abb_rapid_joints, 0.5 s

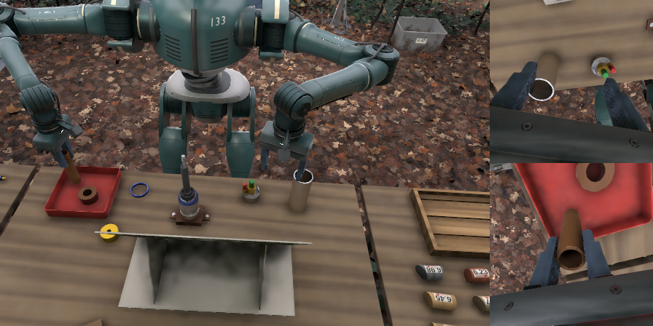R joints 104 80 -117 121 -95 77 -45, 356 -354 873, 0 1 -100, 100 -8 0, 27. L joints 96 53 -89 105 -85 95 -150, 449 245 983, -1 1 -100, -37 -93 0, 78. Torso joints 368. Base. Camera 1048 154 1633, -69 0 -73, -4 100 4
T_ROB_R: MoveAbsJ [103.7,80.0,-117.3,120.7,-94.8,76.6,-44.8], vmax, fine, tool0;
T_ROB_R: g_MoveTo 26.8;
T_ROB_L: MoveAbsJ [96.0,53.3,-89.0,104.8,-84.9,95.3,-149.8], vmax, fine, tool0;
T_ROB_L: g_MoveTo 78.4;
Set_torso [367.5];
Set_base [0.0,0.0,0.0];

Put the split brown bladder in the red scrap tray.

T_ROB_R: MoveAbsJ [103.4,79.3,-119.7,120.1,-96.1,74.0,-44.4], vmax, fine, tool0;
T_ROB_R: g_MoveTo 24.5;
T_ROB_L: MoveAbsJ [96.1,53.3,-88.9,104.7,-84.8,95.4,-149.8], vmax, fine, tool0;
Set_torso [366.7];
Set_base [-0.1,0.0,0.0];
